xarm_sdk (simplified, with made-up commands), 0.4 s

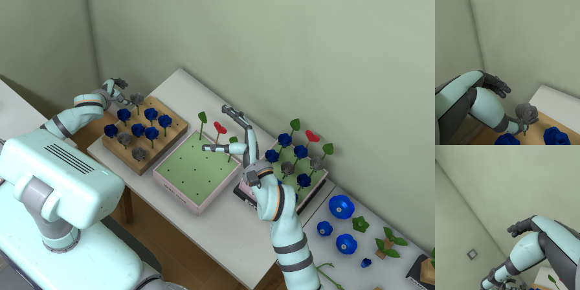R 370 -66 591, -24 96 -11, 96 26 12, 81, tips 13 -10 103, 18 89 104, 3 90 105. L 492 342 174, 58 -34 -74, -51 -86 0, 54, tips 13 -6 105, 18 -73 105, 3 -73 105. Base. Camera -125 -348 1537, 43 23 -87, 63 -77 10
right.set_servo_cartesian([369.8, -66.1, 591.0, 132.0, -81.0, 152.6])
right.set_gripper_position(850)
right.move_thumb(12.6, -10.3, 103.3)
right.move_index(17.8, 89.0, 104.3)
right.move_middle(3.4, 89.6, 105.3)
left.set_servo_cartesian([491.8, 341.9, 174.4, 180.0, -42.0, -30.4])
left.set_gripper_position(570)
left.move_thumb(12.7, -6.0, 104.7)
left.move_index(17.9, -72.6, 105.4)
left.move_middle(3.2, -72.7, 105.4)
base.move(0.0, 0.0, 0.0)

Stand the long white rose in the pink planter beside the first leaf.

right.set_servo_cartesian([370.8, -66.3, 590.7, 132.1, -80.9, 152.5])
left.set_servo_cartesian([518.3, 326.4, 145.0, 180.0, -42.0, -30.5])
left.set_gripper_position(478)
left.move_thumb(12.7, -11.0, 104.7)
left.move_index(17.9, -67.6, 105.4)
left.move_middle(3.2, -67.7, 105.4)
base.move(0.0, 0.2, 0.0)
